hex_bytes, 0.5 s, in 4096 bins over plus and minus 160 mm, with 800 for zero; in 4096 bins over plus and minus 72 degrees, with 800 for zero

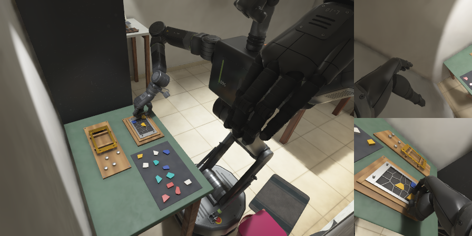R -136 730 849, -3 100 -1, -86 -3 -51, 7, tips 18 31 107, 18 61 108, 6 44 65, -10 42 57, -22 41 52. L 134 178 232, 0 100 0, 85 0 52, 96, tips 15 12 123, 21 -106 124, 4 -106 125, -13 -107 122, -28 -104 102. Base. Camera 756, 4 65 76, 100 -6 0

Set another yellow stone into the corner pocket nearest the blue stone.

80980680A800800800FFF8008008008008008008008008008008008008008008007FA7F8804800800800000800800800800800800800800800800800800800800800800800800
